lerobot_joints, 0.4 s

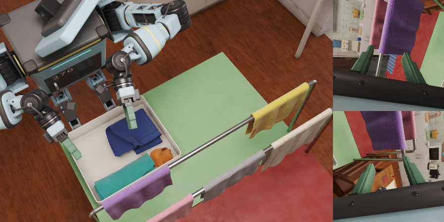R joints 146 43 -95 111 72 -70 -20, 573 -154 1264, 80 14 -58, 58 -1 81, 56. L joints 142 30 -92 104 63 -65 -15, 590 42 1279, 84 -29 -47, -49 1 -87, 56. Torso joints 444. Base. Camera 1148 -119 2372, -43 23 -87, 53 85 -4
{"right_j1.pos": 146.4, "right_j2.pos": 42.8, "right_j3.pos": -95.1, "right_j4.pos": 110.5, "right_j5.pos": 72.0, "right_j6.pos": -70.2, "right_j7.pos": -19.6, "right_grip.pos": 51, "left_j1.pos": 142.0, "left_j2.pos": 29.6, "left_j3.pos": -91.6, "left_j4.pos": 104.2, "left_j5.pos": 63.4, "left_j6.pos": -64.7, "left_j7.pos": -14.5, "left_grip.pos": 51, "t1.pos": 443.5, "forward.pos": 0.0, "left.pos": 0.0, "turn_left.pos": 0.0}

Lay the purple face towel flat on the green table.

{"right_j1.pos": 146.5, "right_j2.pos": 42.8, "right_j3.pos": -95.0, "right_j4.pos": 110.5, "right_j5.pos": 72.0, "right_j6.pos": -70.3, "right_j7.pos": -19.7, "right_grip.pos": 51, "left_j1.pos": 144.3, "left_j2.pos": 29.0, "left_j3.pos": -93.3, "left_j4.pos": 103.7, "left_j5.pos": 69.0, "left_j6.pos": -70.3, "left_j7.pos": -14.5, "left_grip.pos": 51, "t1.pos": 443.2, "forward.pos": 0.0, "left.pos": -0.2, "turn_left.pos": 0.0}
